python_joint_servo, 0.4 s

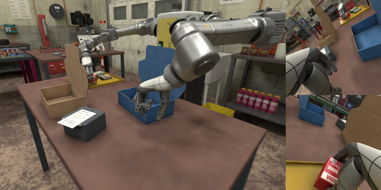R joints 55 65 -63 107 105 -48 -30, 589 -206 60, -11 11 -99, 30 95 7, 65, tips 12 10 134, 25 91 135, 7 91 135, -11 91 131. L joints 24 88 -27 88 127 -64 -64, 547 548 132, 4 -8 -100, -50 86 -9, 40, tips 14 -23 134, 26 -78 135, 6 -79 135, -11 -43 71. Torso joints 701. Base. Camera 782 943 383, -43 -82 -38, -89 46 1
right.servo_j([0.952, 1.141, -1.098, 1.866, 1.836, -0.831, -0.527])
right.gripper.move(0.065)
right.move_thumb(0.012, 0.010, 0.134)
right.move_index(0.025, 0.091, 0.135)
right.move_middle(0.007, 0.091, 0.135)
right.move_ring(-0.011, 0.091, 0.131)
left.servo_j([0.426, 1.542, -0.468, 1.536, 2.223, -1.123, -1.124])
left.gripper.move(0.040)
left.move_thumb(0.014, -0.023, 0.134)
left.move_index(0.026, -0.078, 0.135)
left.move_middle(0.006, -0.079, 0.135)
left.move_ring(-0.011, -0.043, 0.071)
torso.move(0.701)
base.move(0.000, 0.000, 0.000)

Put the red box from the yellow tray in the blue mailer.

right.servo_j([1.095, 1.121, -1.092, 1.998, 1.812, -0.885, -0.333])
right.gripper.move(0.050)
right.move_thumb(0.012, 0.025, 0.133)
right.move_index(0.025, 0.083, 0.135)
right.move_middle(0.007, 0.086, 0.134)
right.move_ring(-0.011, 0.088, 0.131)
left.servo_j([0.428, 1.541, -0.468, 1.534, 2.222, -1.125, -1.123])
left.gripper.move(0.039)
left.move_thumb(0.014, -0.022, 0.134)
